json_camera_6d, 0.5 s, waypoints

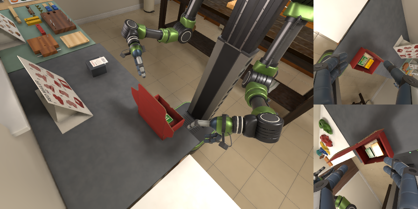R -75 -164 831, 24 90 35, -18 -31 93, 83, tips 0 -51 146, 12 50 147, -12 49 147. L 173 117 646, -55 35 75, -79 -51 -34, 83, tips 0 51 146, 12 -50 147, -12 -50 147. Base. Camera 864, 8 -59 -80
{"right": {"position": [-0.075, -0.164, 0.831], "rotation": [-0.953, 0.290, -0.083, -0.177, -0.314, 0.933], "gripper": 0.083, "thumb": [0.000, -0.051, 0.146], "index": [0.012, 0.050, 0.147], "middle": [-0.012, 0.049, 0.147]}, "left": {"position": [0.173, 0.117, 0.646], "rotation": [-0.267, 0.783, -0.562, -0.790, -0.512, -0.338], "gripper": 0.083, "thumb": [0.000, 0.051, 0.146], "index": [0.012, -0.050, 0.147], "middle": [-0.012, -0.050, 0.147]}, "base": [0.000, 0.000, 0.000]}

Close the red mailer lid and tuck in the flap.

{"right": {"position": [-0.127, -0.138, 0.819], "rotation": [-0.947, 0.302, 0.109, 0.061, -0.167, 0.984], "gripper": 0.084, "thumb": [0.000, -0.051, 0.146], "index": [0.012, 0.050, 0.147], "middle": [-0.012, 0.050, 0.147]}, "left": {"position": [0.081, 0.073, 0.683], "rotation": [-0.375, 0.888, -0.266, -0.670, -0.458, -0.585], "gripper": 0.084, "thumb": [0.000, 0.051, 0.146], "index": [0.012, -0.050, 0.147], "middle": [-0.012, -0.050, 0.147]}, "base": [0.000, 0.000, 0.000]}
